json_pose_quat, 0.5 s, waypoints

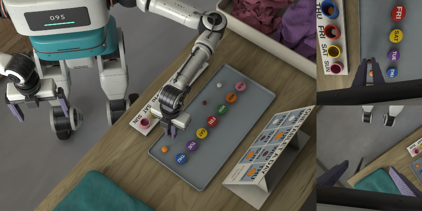R 465 -57 282, 0 0 -100, 0 100 0, 128. L 460 335 39, 0 0 -100, 58 81 0, 14. Base. Camera 1179 257 1562, -48 3 -88, 11 99 -3
{"right": {"position": [0.465, -0.057, 0.282], "rotation": [0.000, 0.000, 1.000, 0.000], "gripper": 0.128}, "left": {"position": [0.460, 0.335, 0.039], "rotation": [0.002, 0.305, 0.952, 0.001], "gripper": 0.014}, "base": [0.000, 0.000, 0.000]}

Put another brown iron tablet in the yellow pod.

{"left": {"position": [0.374, 0.290, 0.062], "rotation": [0.000, 0.306, 0.952, 0.000], "gripper": 0.010}}
